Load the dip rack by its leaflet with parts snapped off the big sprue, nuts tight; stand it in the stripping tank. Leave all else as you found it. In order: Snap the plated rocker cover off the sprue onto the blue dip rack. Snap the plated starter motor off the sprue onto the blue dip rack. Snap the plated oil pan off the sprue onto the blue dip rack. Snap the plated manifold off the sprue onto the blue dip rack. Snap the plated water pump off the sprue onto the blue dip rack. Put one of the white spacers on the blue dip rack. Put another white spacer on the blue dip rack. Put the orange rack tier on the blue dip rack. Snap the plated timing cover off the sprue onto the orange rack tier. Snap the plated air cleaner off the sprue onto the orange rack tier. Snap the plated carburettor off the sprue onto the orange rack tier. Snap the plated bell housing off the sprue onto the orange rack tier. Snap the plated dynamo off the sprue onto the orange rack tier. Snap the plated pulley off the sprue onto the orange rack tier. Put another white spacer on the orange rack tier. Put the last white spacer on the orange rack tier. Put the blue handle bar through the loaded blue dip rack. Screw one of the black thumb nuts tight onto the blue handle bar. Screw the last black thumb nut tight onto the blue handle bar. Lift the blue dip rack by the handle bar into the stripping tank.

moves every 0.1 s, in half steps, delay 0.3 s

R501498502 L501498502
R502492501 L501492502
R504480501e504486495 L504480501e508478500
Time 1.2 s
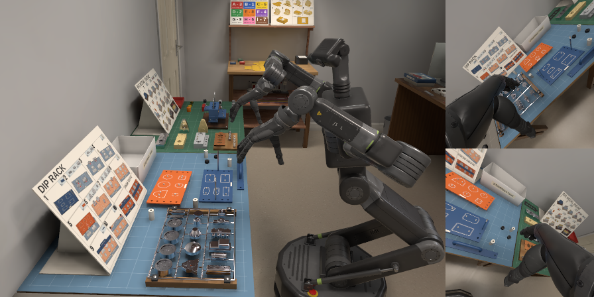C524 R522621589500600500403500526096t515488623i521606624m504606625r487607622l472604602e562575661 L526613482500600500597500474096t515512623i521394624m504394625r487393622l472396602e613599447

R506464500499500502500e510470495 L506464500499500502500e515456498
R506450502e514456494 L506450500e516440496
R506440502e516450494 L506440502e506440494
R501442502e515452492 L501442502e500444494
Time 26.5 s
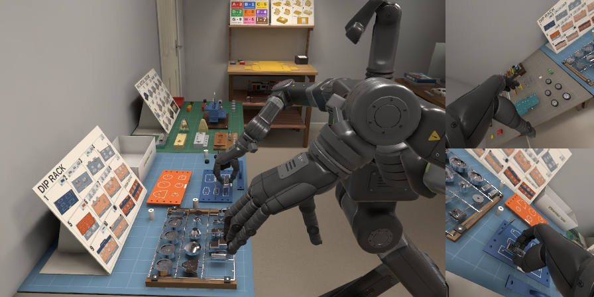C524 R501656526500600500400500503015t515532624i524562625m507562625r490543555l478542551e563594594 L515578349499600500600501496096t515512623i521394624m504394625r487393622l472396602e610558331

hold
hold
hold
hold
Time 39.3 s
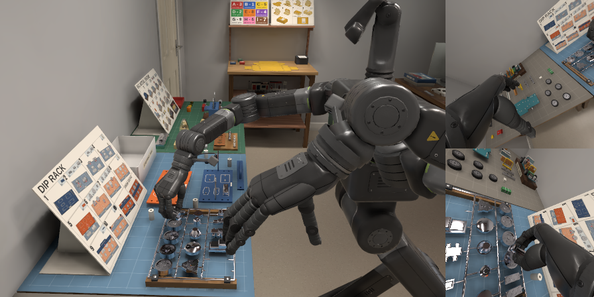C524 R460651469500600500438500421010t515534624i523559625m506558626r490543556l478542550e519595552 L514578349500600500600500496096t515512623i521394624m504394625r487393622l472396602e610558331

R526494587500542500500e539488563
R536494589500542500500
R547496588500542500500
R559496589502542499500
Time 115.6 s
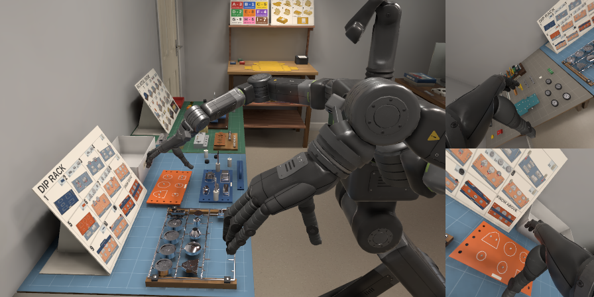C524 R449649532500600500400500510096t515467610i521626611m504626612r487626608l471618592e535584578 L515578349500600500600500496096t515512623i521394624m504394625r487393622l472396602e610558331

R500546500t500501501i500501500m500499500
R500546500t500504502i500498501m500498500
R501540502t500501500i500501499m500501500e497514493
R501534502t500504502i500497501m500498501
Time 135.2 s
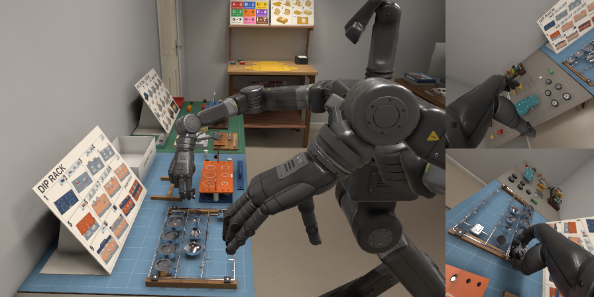C524 R470649496500600500488500401030t515524624i524570625m506567625r490543556l478542551e527592567 L514578349500600500600500496096t515512623i521394624m504394625r487393622l472396602e610558331

R550502589499504498500e569492556
R534516561499502498500
R519524535
R507524514
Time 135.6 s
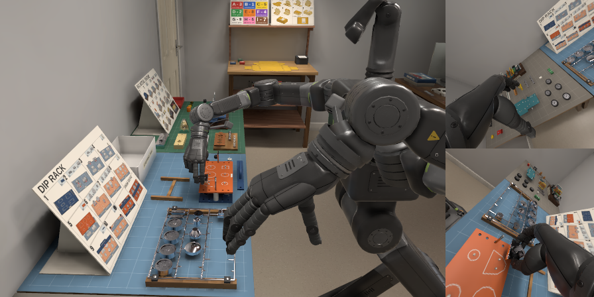C524 R480647518500600500486500401030t515524624i524570625m506567625r490543556l478542551e542590583 L515578349500600500600500496096t515512623i521394624m504394625r487393622l472396602e610558331

R500516504
R498508501
R500504500
hold
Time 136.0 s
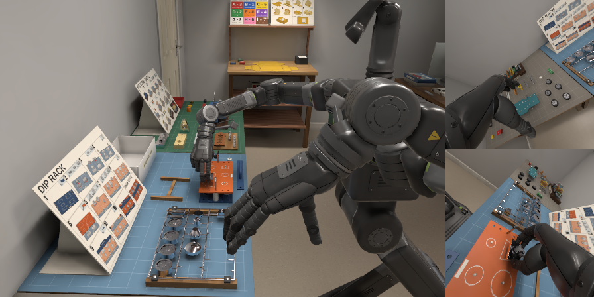C524 R483651524500600500485500401030t515524624i524570625m506567625r490543556l478542551e548590588 L515578349500600500600501496096t515512623i521394624m504394625r487393622l472396602e610558331

hold
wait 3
R502498499502502508500
R506500499504506518500
R508502498504506522500
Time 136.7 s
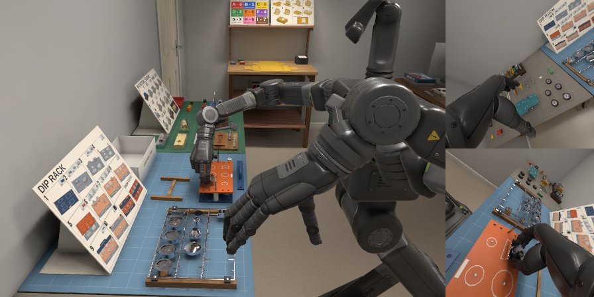C524 R483652524500600500485500401030t515524624i524570625m506567625r490543556l478542551e548591587 L515578349500600500600500496096t515512623i521394624m504394625r487393622l472396602e610558331

R510502497502506523500
R504504498501504515500
hold
R497504499
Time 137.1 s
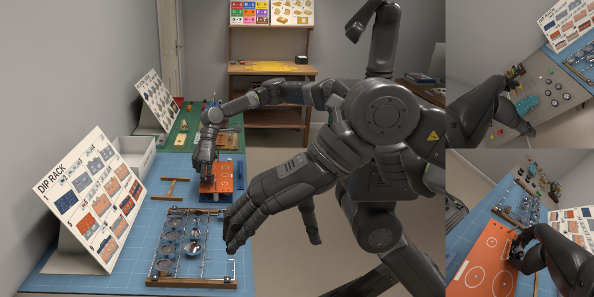C524 R484653524491600502483500402030t515524624i524570625m506567625r490543556l478542551e552590590 L515578349500600500600500496096t515512623i521394624m504394625r487393622l472396602e610558331

R499502498
R502502499
R503502501
R504502503
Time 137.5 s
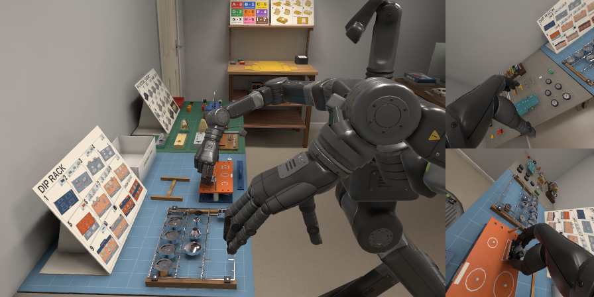C524 R484653523485599503481500402030t515524624i524570625m506567625r490543556l478542551e554590591 L515578349499600500600501496096t515512623i521394624m504394625r487393622l472396602e610558331

R502502504
R500502504
R497502504
hold
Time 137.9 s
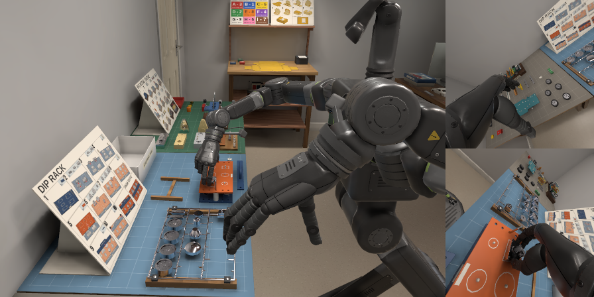C524 R485654523485599503481500402030t515524624i524570625m506567625r490543556l478542551e554590591 L515578349499600500600501496096t515512623i521394624m504394625r487393622l472396602e610558331

R497500499
Rt502511498
hold
hold
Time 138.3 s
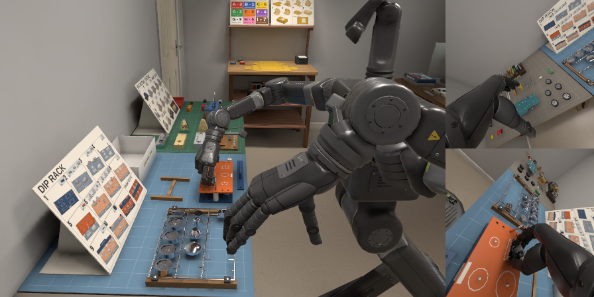C524 R484654524485599502481500402030t515524624i524570625m506567625r490543556l478542551e554590591 L515578349499600500600501496096t515512623i521394624m504394625r487393622l472396602e610558331

Rt501508498i499495499m500497499
Rt500503500i500498500m500499500
Rt500499500i500501500m500501500
Rt500499500m500502500
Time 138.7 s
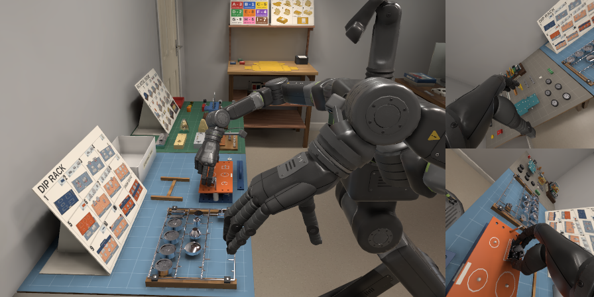C524 R484654523485599502481500402030t516524624i524570625m506567625r490543556l478542551e554590591 L515578349499600500600501496096t515512623i521394624m504394625r487393622l472396602e610558331

Rt500499500i500502500m500502500
Rt500498500i500503500m500503500
Rt500495500i500506500m500507500r500499501l500499501
Rt500494500i499508500m500508500r500500503
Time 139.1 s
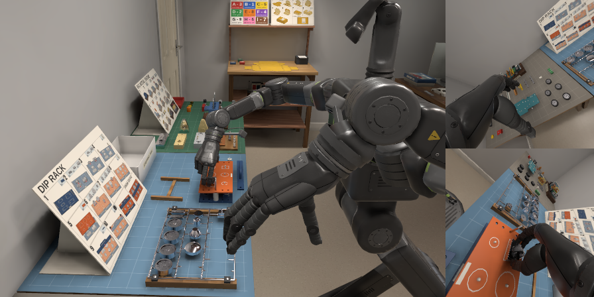C524 R484654523485599502481500402033t515522625i524571625m506569625r490543556l478542551e554590591 L515578349499600500600501496096t515512623i521394624m504394625r487393622l472396602e610558331

Rt500496500i499508500r500499504l501498505
Rr500499503l500499503
Ri500501500r500497504l501498506
Ri500498500r500498504
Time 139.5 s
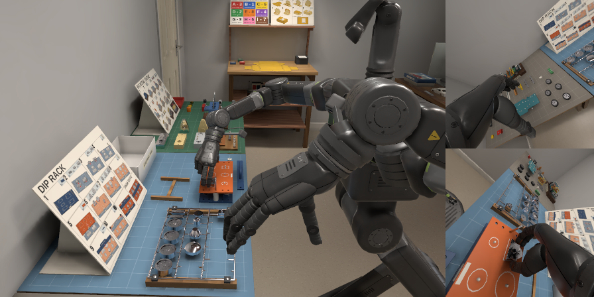C524 R484654523485599502481500402045t515517625i524578625m506576625r490542558l478541552e554590591 L515578349499600500600501496096t515512623i521394624m504394625r487393622l472396602e610558331

Rl501499504
Ri500498500r500500502
Ri500498500r500500502
Rr500500502l500500501
